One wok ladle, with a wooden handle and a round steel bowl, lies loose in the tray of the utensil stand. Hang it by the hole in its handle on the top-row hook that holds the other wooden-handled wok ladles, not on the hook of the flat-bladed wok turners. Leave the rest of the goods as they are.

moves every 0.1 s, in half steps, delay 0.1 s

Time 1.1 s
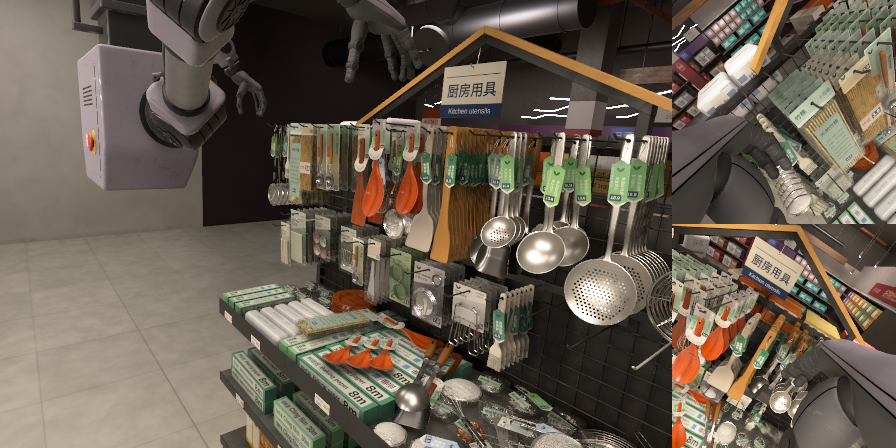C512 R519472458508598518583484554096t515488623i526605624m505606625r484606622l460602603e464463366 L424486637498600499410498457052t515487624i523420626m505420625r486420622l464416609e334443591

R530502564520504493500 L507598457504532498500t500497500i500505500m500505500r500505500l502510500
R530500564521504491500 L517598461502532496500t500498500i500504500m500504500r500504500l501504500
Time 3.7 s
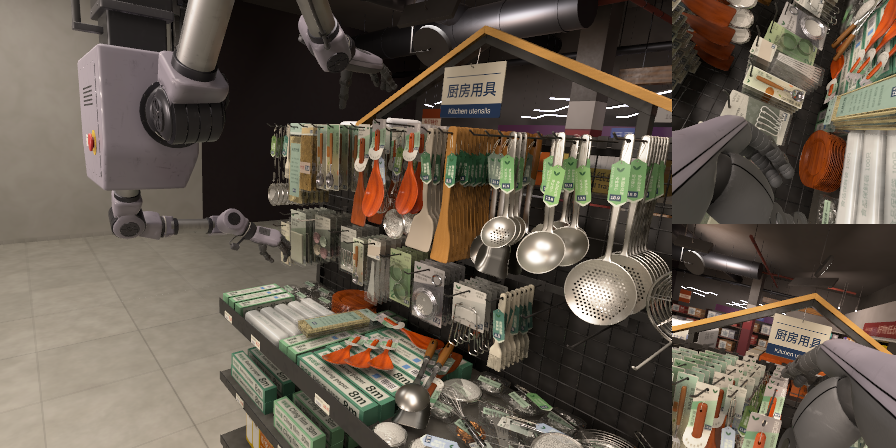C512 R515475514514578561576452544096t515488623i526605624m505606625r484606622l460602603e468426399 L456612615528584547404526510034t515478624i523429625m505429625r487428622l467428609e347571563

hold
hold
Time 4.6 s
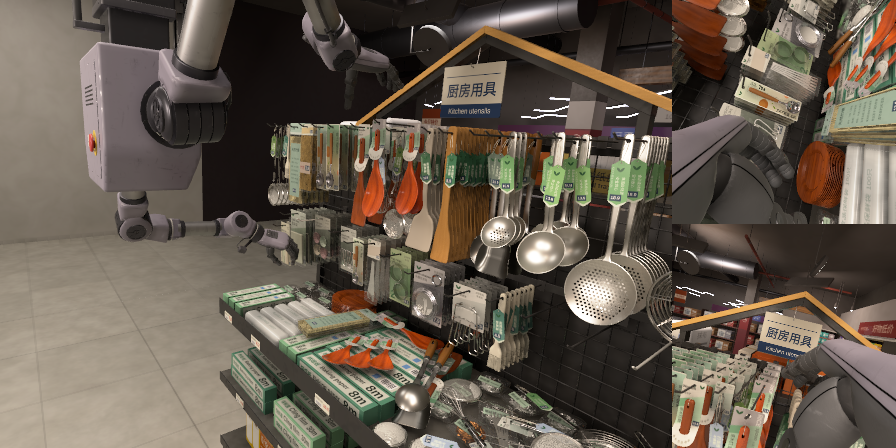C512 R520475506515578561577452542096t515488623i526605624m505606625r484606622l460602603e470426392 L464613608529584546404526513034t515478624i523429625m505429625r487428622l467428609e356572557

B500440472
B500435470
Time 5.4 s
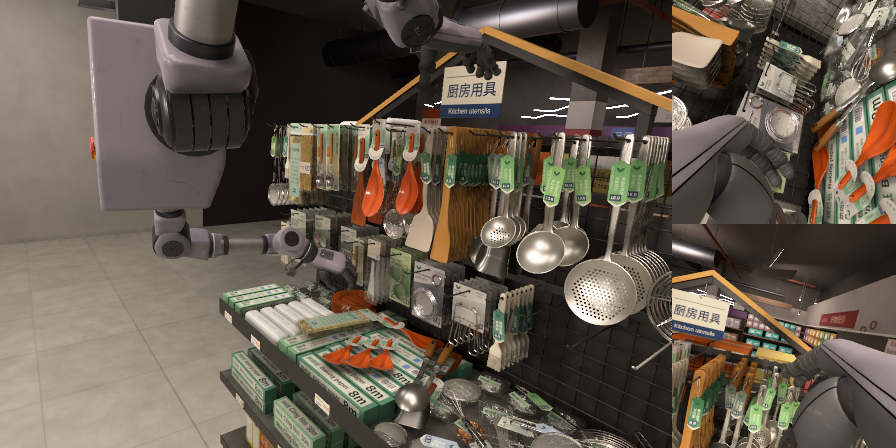C512 R551475440526577558583452528096t515488623i526605624m505606625r484606622l460602603e482426336 L514613550536584540408526529034t515478624i523429625m505429625r487428622l467428609e398572519

B500442472
B500451477
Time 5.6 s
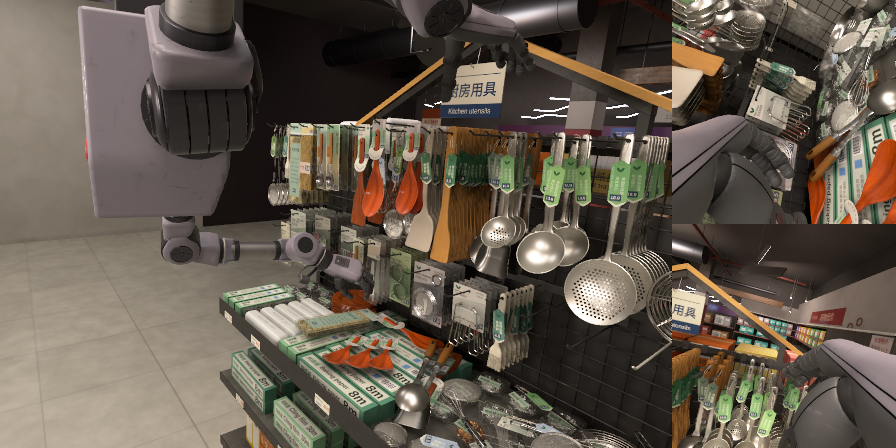C512 R557475422528577557584452524096t515488623i526605624m505606625r484606622l460602603e484426321 L525613534538584539409526533034t515478624i523429625m505429625r487428622l467428609e408572508

B501460481
B501470485
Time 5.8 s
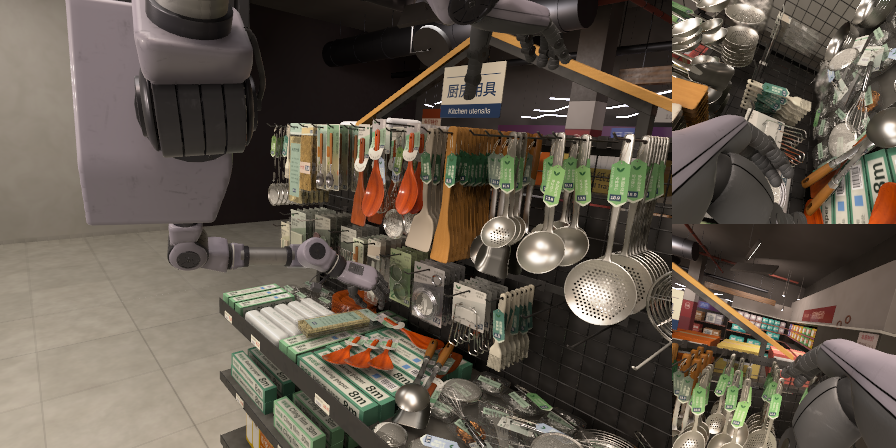C512 R561475408530577556585452521096t515488623i526605624m505606625r484606622l460602603e485426310 L533613520539584537410526536034t515478624i523429625m505429625r487428622l467428609e415572499

B500480490
hold
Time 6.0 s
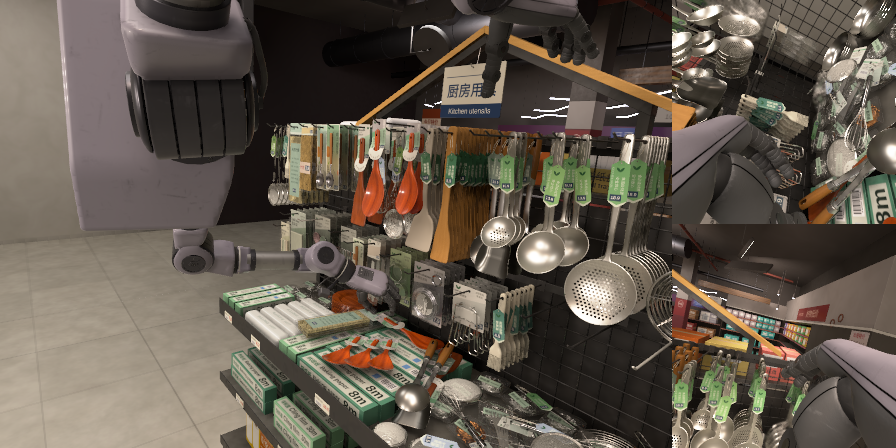C512 R564475399532577555585452519096t515488623i526605624m505606625r484606622l460602603e485426303 L539613512540584537411526538034t515478624i523429625m505429625r487428622l467428609e420572493

hold
hold
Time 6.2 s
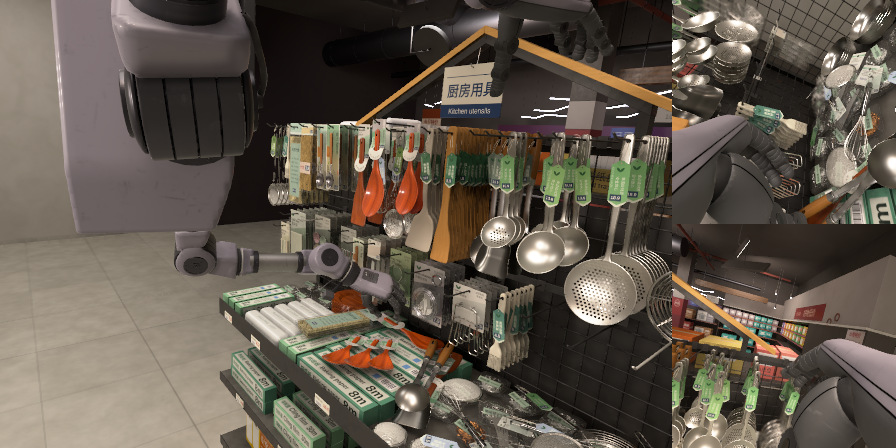C512 R565475395532578554586452518096t515488623i526605624m505606625r484606622l460602603e485426300 L540613508540584536412526539034t515478624i523429625m505429625r487428622l467428609e422572491

hold
hold
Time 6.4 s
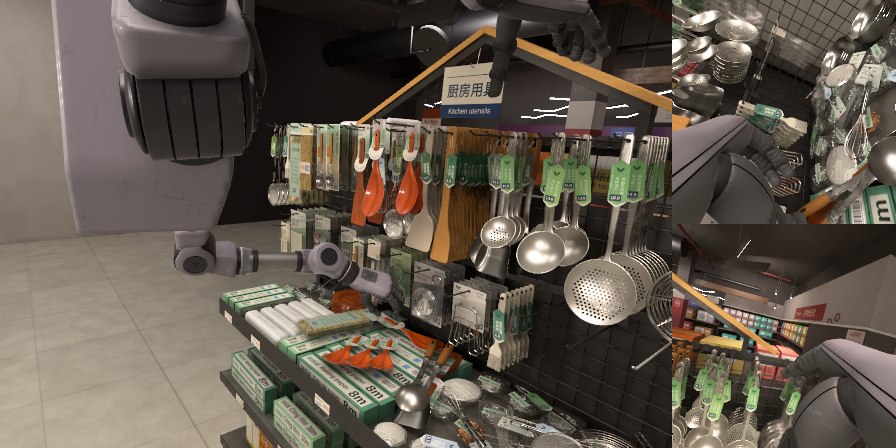C512 R564475396532577555586452518096t515488623i526605624m505606625r484606622l460602603e485426300 L540613510540584536412526539034t515478624i523429625m505429625r487428622l467428609e421572492

hold
hold
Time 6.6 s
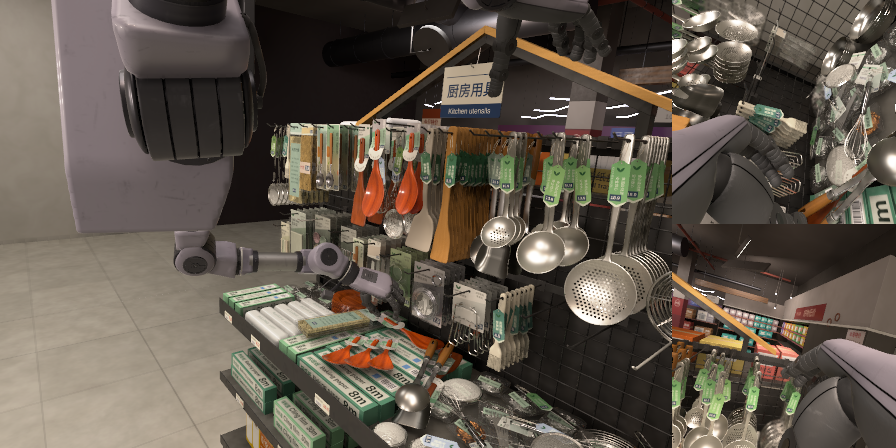C512 R564475396532578554586452518096t515488623i526605624m505606625r484606622l460602603e485426300 L540613509540584536412526539034t515478624i523429625m505429625r487428622l467428609e421572492

R500502500 L500502500
R500512500e500512500 L500512500e500512500
R500528500e500528500 L500528500e500528500
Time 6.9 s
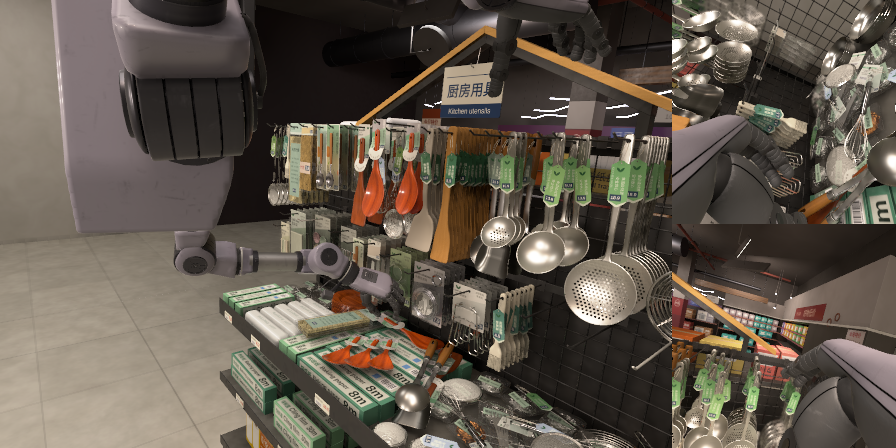C512 R564475396532578554586452518096t515488623i526605624m505606625r484606622l460602603e485426300 L540613509540584536412526539034t515478624i523429625m505429625r487428622l467428609e421572491

R500544500e502542500 L500544500e500542500
R500552500e506548498 L500552500e502546496
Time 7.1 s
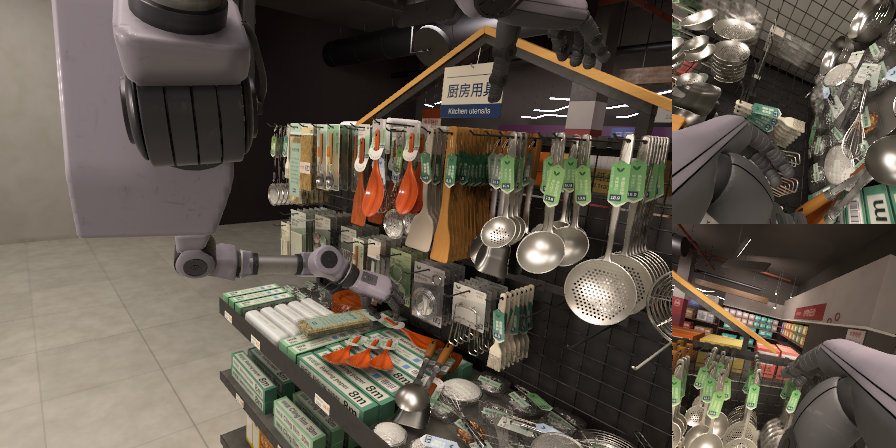C512 R564478396532578554586452518096t515488623i526605624m505606625r484606622l460602603e485428300 L540615509540584536412526539034t515478624i523429625m505429625r487428622l467428609e421575491

R500552500e506548498 L500552500e502546496
R500546500e502546498 L500546500e500544498
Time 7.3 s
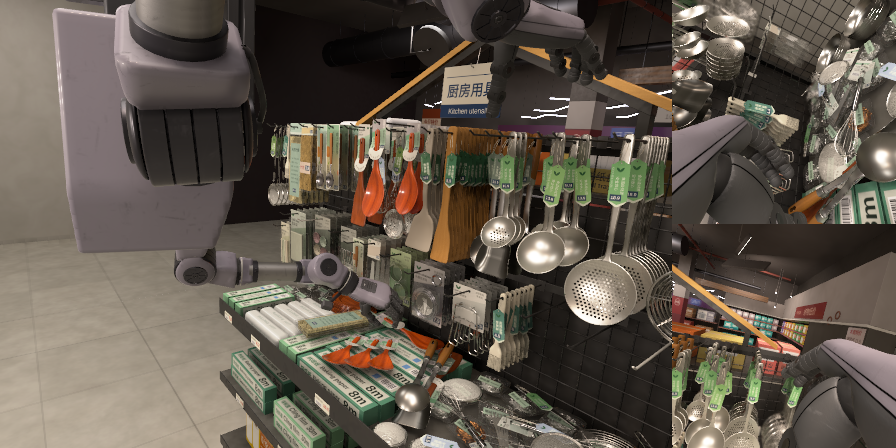C512 R564484396532578554586452518096t515488623i526605624m505606625r484606622l460602603e486433300 L540621509540584536412526539034t515478624i523429625m505429625r487428622l467428609e422579491

R500544500e500544500 L500544500e500544500
R500542500e498544500 L500544500e500544500
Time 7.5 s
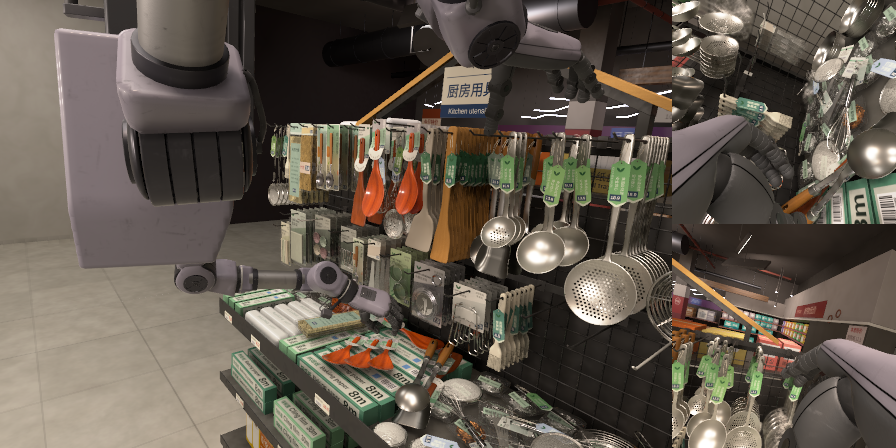C512 R564489396532578555586452519096t515488623i526605624m505606625r484606622l460602603e486438300 L540626509541584536412526539034t515478624i523429625m505429625r487428622l467428609e422584491

R500544500e500544500 L500544500e500544500
R500542500e500544500 L500544500e500544500
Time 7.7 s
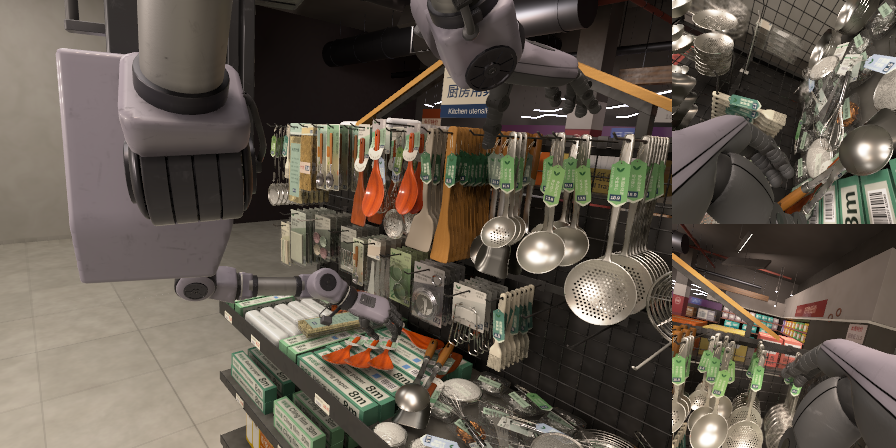C512 R564493396532578555586452518096t515488623i526605624m505606625r484606622l460602603e486443300 L540630509540584536412526539034t515478624i523429625m505429625r487428622l467428609e422589491

R500544500e500544500 L500542500e500544500
R500542500e498542500 L500542500e500542500
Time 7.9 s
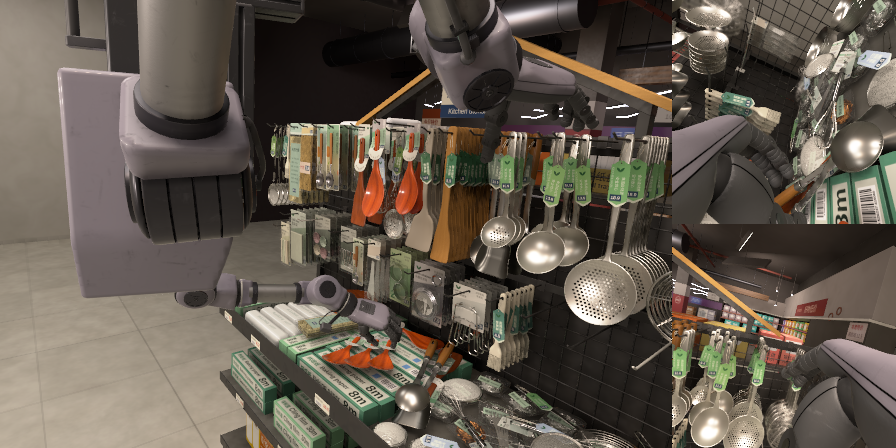C512 R564498396532578555586452519096t515488623i526605624m505606625r484606622l460602603e486447300 L540635509540584536412526539034t515478624i523429625m505429625r487428622l467428609e422593491

R500536500e494540502 L500536500e498540504
R500522500e488530505 L500524500e498534506
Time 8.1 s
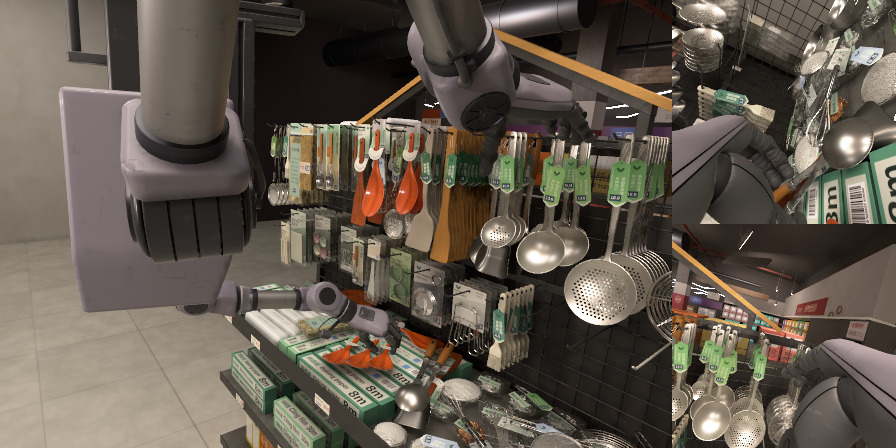C512 R564502396532578555586452518096t515488623i526605624m505606625r484606622l460602603e486452300 L540639509541584536412526539034t515478624i523429625m505429625r487428622l467428609e422598491

hold
hold
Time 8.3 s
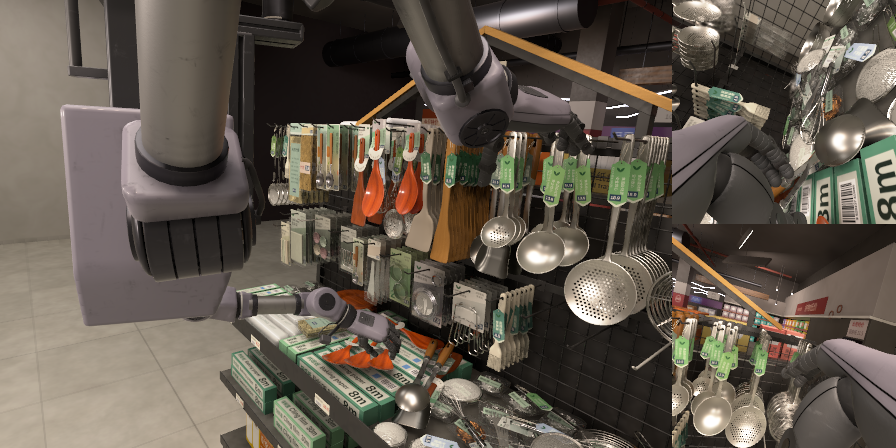C512 R564505396532578554586452518096t515488623i526605624m505606625r484606622l460602603e485455300 L540642509540584536412526539034t515478624i523429625m505429625r487428622l467428609e421602491

hold
hold
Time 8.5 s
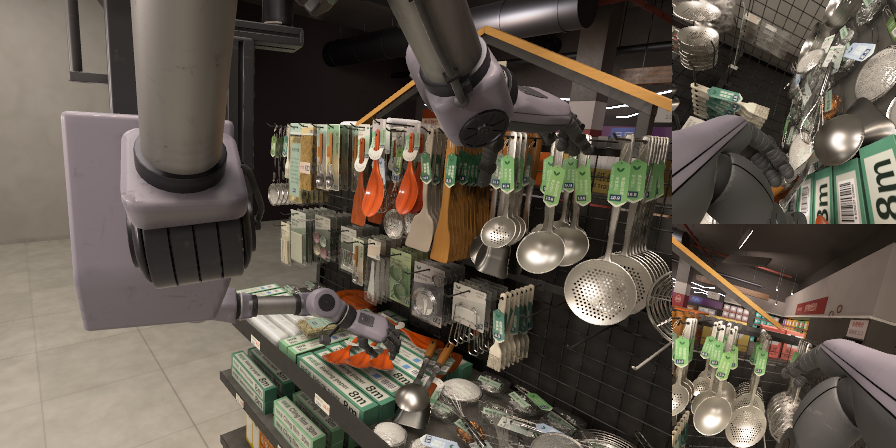C512 R564505396532577554586452518096t515488623i526605624m505606625r484606622l460602603e484455300 L540642509541584536412526539034t515478624i523429625m505429625r487428622l467428609e421602492

hold
L511480509502502498500
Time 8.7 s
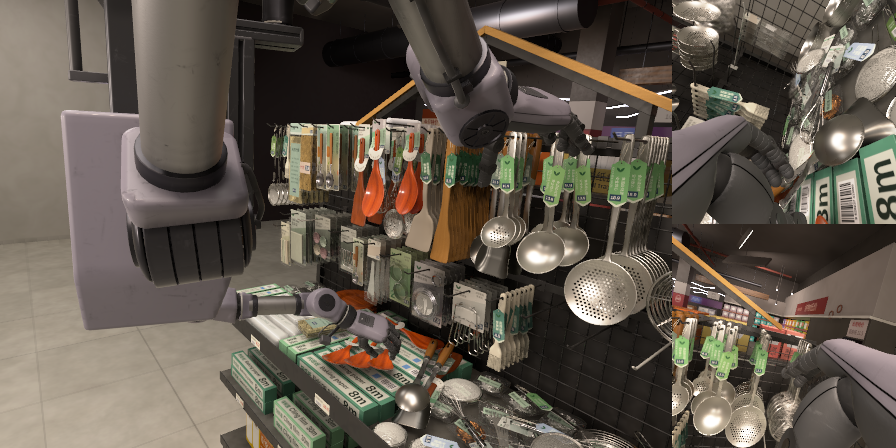C512 R564505396532578554586452518096t515488623i526605624m505606625r484606622l460602603e485455300 L540642509540584536412526539034t515478624i523429625m505429625r487428622l467428609e421602491

L527462520506506496500
L551458537506510498500
